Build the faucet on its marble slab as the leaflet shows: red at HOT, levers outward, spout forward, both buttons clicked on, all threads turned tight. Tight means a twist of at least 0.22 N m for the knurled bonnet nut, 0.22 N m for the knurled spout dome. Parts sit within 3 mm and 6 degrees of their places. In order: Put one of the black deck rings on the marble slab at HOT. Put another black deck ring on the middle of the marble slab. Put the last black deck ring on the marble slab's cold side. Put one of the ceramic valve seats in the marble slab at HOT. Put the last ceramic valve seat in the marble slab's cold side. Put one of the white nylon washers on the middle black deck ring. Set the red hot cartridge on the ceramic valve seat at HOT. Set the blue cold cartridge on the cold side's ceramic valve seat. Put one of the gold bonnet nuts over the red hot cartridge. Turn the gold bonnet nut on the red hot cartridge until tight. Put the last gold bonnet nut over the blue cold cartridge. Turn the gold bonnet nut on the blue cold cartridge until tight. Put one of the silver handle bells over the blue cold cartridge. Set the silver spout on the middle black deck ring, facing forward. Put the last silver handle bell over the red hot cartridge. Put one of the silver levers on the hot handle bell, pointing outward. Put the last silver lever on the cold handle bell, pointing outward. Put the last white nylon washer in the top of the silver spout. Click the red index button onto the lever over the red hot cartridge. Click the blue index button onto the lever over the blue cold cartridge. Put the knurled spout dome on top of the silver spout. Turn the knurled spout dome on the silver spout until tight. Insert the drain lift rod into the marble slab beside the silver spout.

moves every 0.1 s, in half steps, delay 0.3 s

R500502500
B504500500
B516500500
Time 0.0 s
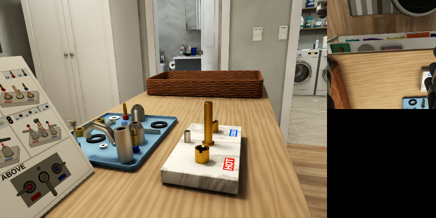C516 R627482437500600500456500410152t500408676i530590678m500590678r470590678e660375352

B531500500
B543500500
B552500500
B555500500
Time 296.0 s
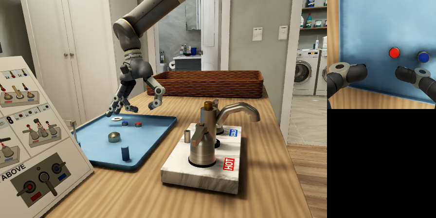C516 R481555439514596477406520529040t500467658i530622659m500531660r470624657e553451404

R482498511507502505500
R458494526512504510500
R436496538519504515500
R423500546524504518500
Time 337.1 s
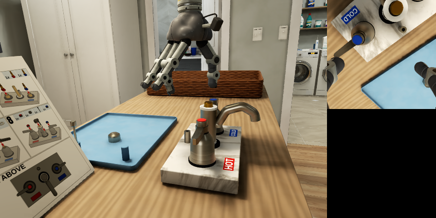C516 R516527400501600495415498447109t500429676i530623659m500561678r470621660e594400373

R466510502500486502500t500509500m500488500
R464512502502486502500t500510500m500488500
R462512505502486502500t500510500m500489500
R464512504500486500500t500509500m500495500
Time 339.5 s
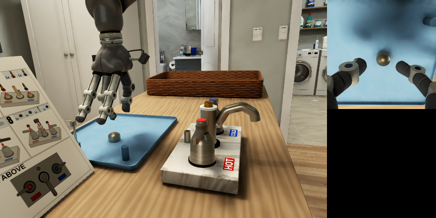C516 R466544407501600500464500407047t500463676i530622660m500534678r470622659e557430391

R494534499502498502500
R500520498
R504506497500498502500
R504500499
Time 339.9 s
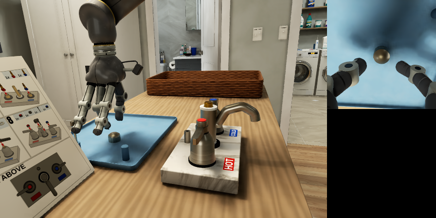C516 R461551408501600499469500405047t500463676i530622659m500534678r470622659e552437392

hold
hold
hold
R504512499
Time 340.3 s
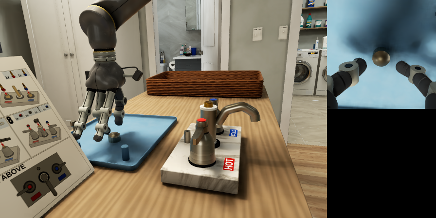C516 R460554408500600500470500404047t500463676i530622659m500534678r470622659e552438392

R504524499e475546510
R504530499
R504528499
R502522498
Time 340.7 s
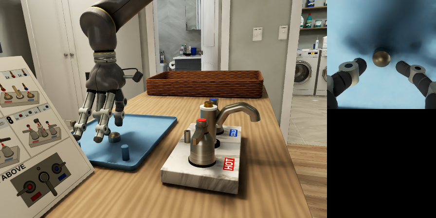C516 R460556408500600500470500404047t500463676i530622659m500534678r470622659e551439393

R502516498
R504510499
hold
hold
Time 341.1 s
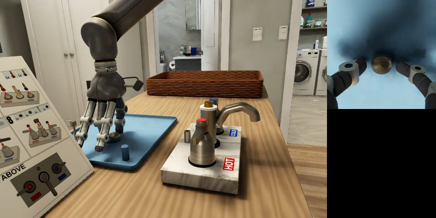C516 R460561408500600500470500404047t500463676i530622659m500534678r470622659e550442394

hold
Rt500506500i500503497m500495500r500502498
hold
Rt500506500m500495500
Rt500506500m500495500r500503497
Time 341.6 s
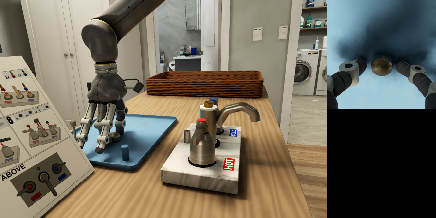C516 R460562408500600500470500404047t500464676i530622660m500534678r470622659e550443394

Rt500506500m500495500
Rt500506500m500495500
Rt500503499i500503497m500496499
Rt500507497i500500499m500489496r500501499
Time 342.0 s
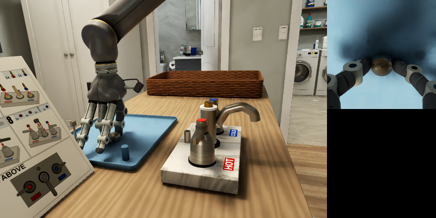C516 R460562408500600500470500404034t500471676i530621660m500528678r470621661e550443394

Rt500511496i500496503m500482494r500497503
Rt500511496i500494505m500482494r500493505
R504498497t500512496i500495504m500481494r500493506
Ri500496503r500492505
R502494498i500496502r500492505
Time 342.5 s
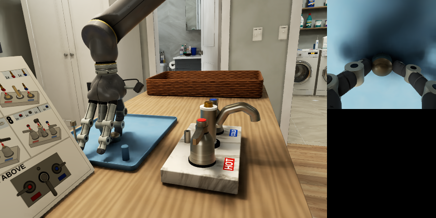C516 R460562408500600500470500404030t500473676i530614666m500527678r470616664e550443394

R502490500i500497502r500492505
R504484499i500498501r500492505
R504480499i500495503r500492504
R504472497
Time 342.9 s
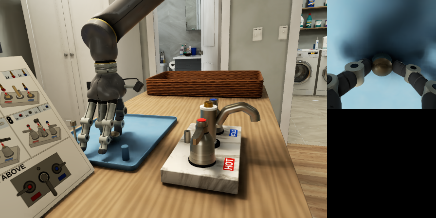C516 R460561408500600500470500404030t500473676i530609670m500526678r470608670e550443394

R502466498
R504472499i500496502r500496502
R504488499
hold
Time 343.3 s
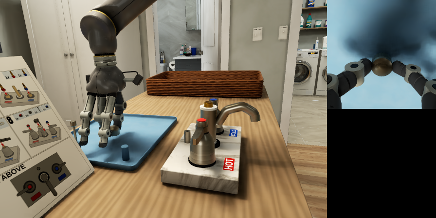C516 R460556408499600500470500404030t500473676i530605672m500526678r470599675e551440393

Ri500497501
hold
R511490496500498500500i500497501r500499500
R523472490500494500500i500496502
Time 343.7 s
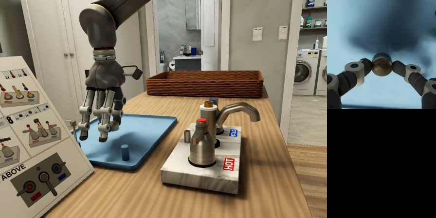C516 R460553408500600500470500404030t500473676i530601674m500526678r470595676e552438393

R539456481500486500500
R558452473500476500500
R575452466500468500500
R590452460498464500500
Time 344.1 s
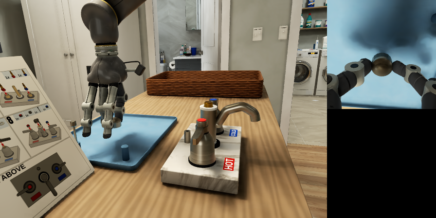C516 R463549406500600500474500403030t500473676i530597676m500526678r470594676e554435393

R598450456498462500500e559454498
R600448454498460498500e562456493
R601448454498458498500e562456485
R601450454498458498500e563458477
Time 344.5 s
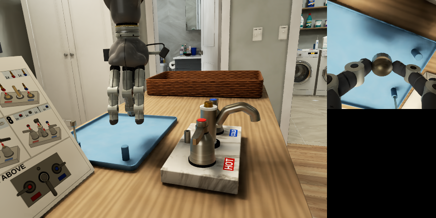C516 R481538398499600500499500400030t500473676i530595676m500526678r470594676e568420390

R601454454500458498500e558464472
R596462457498460498500
R586476460498466498500
R575488466498470498500
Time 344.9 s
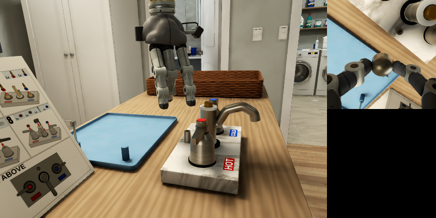C516 R505526387499600500534500406030t500473676i530595676m500526678r470594676e593402379

R560498471497476496500
R543506480498484498500
R526506487498490500500
R513500494
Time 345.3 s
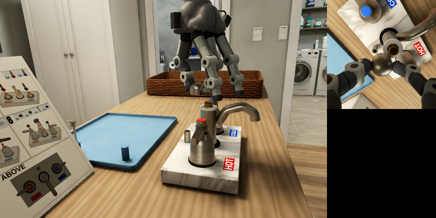C516 R520524380500600499554500416030t500473676i530595676m500526678r470594676e603396368

R506498497498500498500
hold
hold
R506504497
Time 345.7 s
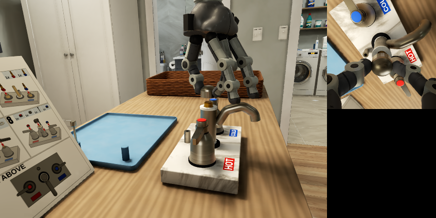C516 R524525378500600499559499419030t500473676i530595676m500526678r470594676e606394364

R506510497
R504512499
R504508497
R506504497
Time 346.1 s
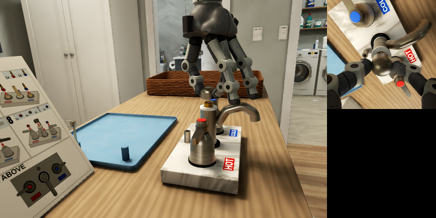C516 R524526378501600498559498419030t500473676i530595676m500526678r470594676e605395366

hold
R504500499
hold
R504500497
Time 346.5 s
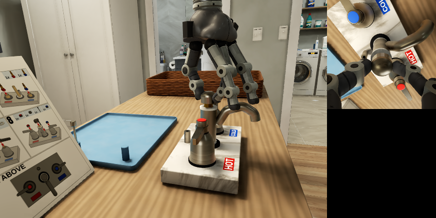C516 R525528378501600498559498419030t500473676i530595676m500526678r470594676e604396368

R504502497
hold
R504502499
hold
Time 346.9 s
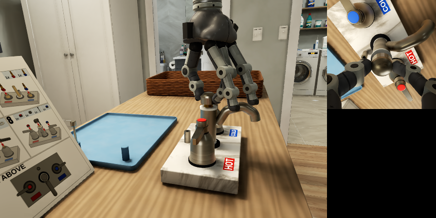C516 R524529378501600498559498419030t500473676i530595676m500526678r470594676e604396368

R504502497
hold
hold
R506498497502510502500t500513496m500478492r500501500
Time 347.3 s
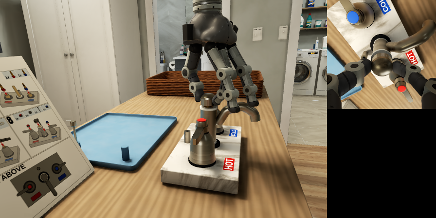C516 R524530378501600498559498419030t500473676i530595676m500527678r470594676e603396369

R508498497503526504500t500516495m500473490
R507498495502556502500
R506498497500586500500t500517494m500473490r500499500
R506498497500598500500m500474490
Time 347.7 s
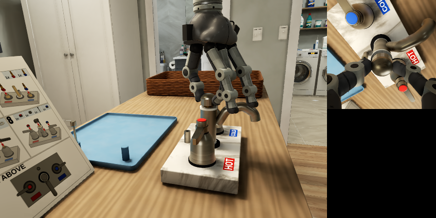C516 R524530378500600500551500414030t500473676i530595676m500526678r470595676e603395367

R506498497500600500500
R504498497500598500500
R504498497500596500500
R504498497500598502500
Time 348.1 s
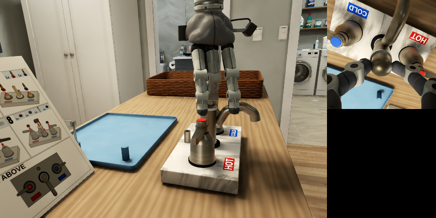C516 R525530378500600500491500400030t500472676i530595676m500525678r470594676e602395363

R504500497500598502500
R504500497500598500500
R502498498498598500500
R502498498500598500500
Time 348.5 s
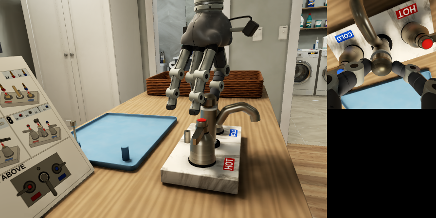C516 R525530378500600501424500434030t500472676i530595676m500525678r470594676e601394359

R502500498500598500500
R502500498500598502500
R502498498500596502500
R502498498500596500500
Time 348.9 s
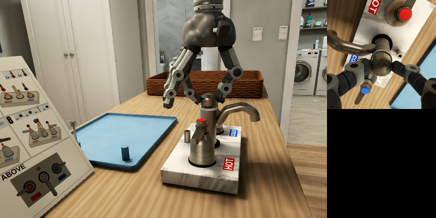C516 R525530379501600500400501506030t500472676i530595676m500525678r470594676e600394357

R502500498500598500500
R502500500500598502500
R502498500500598502500
R502500500500598500500e474510523
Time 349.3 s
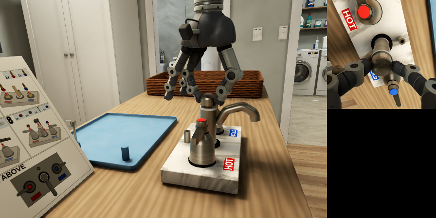C516 R525530379501600500432500573030t500472676i530595676m500525678r470594676e599394355

R502500500500598500500
R502498500500598502500
R502500500500598502500
R502500500500598500500
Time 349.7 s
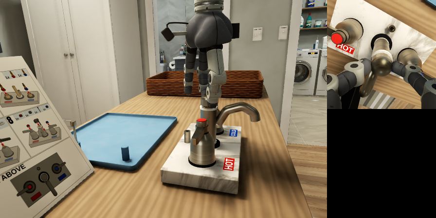C516 R525530378501600500502500600030t500472676i530595676m500525678r470594676e599394354

R502500500500598500500
R504500499500598500500
R504498499500590500500
R504500499500556500500
